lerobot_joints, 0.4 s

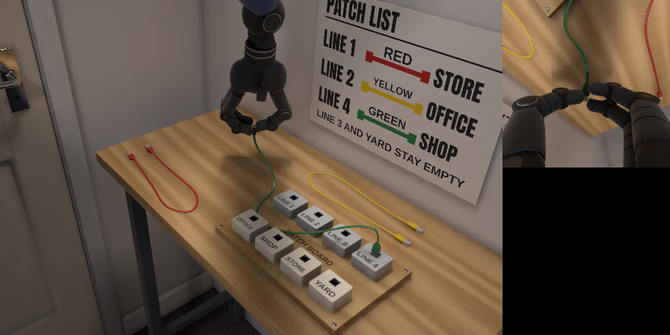R joints -31 125 4 104 -41 21 25, 703 -626 94, 16 9 -98, -21 98 5, 4, tips 0 -14 159, 15 13 160, -15 12 160. Torso joints 655. Base. Camera -202 -790 605, 82 15 -55, 19 -98 1
{"j1.pos": -30.7, "j2.pos": 125.2, "j3.pos": 3.9, "j4.pos": 103.6, "j5.pos": -41.5, "j6.pos": 20.5, "j7.pos": 24.6, "grip.pos": 3, "thumb_x.pos": 0.0, "thumb_y.pos": -14.5, "thumb_z.pos": 158.6, "index_x.pos": 15.2, "index_y.pos": 12.9, "index_z.pos": 159.9, "middle_x.pos": -15.2, "middle_y.pos": 11.9, "middle_z.pos": 160.0, "t1.pos": 654.9, "forward.pos": 0.0, "left.pos": 0.0, "turn_left.pos": 0.0}

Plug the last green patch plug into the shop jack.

{"j1.pos": -17.5, "j2.pos": 122.1, "j3.pos": -3.1, "j4.pos": 115.4, "j5.pos": -46.0, "j6.pos": 16.6, "j7.pos": 26.5, "grip.pos": 0, "thumb_x.pos": 0.0, "thumb_y.pos": -8.5, "thumb_z.pos": 155.5, "index_x.pos": 15.2, "index_y.pos": 7.9, "index_z.pos": 157.0, "middle_x.pos": -15.2, "middle_y.pos": 8.4, "middle_z.pos": 158.3, "t1.pos": 654.1, "forward.pos": 0.1, "left.pos": 0.0, "turn_left.pos": 0.0}
